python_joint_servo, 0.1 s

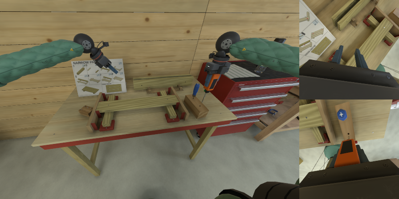R joints 109 78 -94 122 -78 101 41, 590 -443 251, -4 0 -100, 8 -100 0, 42. L joints 94 48 -82 106 -84 66 -2, 811 118 274, 28 -48 -83, -87 -50 0, 37. Torso joints 600. Base. Head -9 39. Camera 146 -16 549, 76 -12 -64, -16 -99 0
right.servo_j([1.899, 1.354, -1.649, 2.130, -1.365, 1.762, 0.709])
right.gripper.move(0.042)
left.servo_j([1.640, 0.842, -1.424, 1.854, -1.459, 1.150, -0.029])
left.gripper.move(0.037)
torso.move(0.600)
base.move(0.000, 0.000, 0.000)
head.move(-0.156, 0.681)

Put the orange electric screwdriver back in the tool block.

right.servo_j([1.882, 1.355, -1.654, 2.133, -1.379, 1.746, 0.708])
right.gripper.move(0.032)
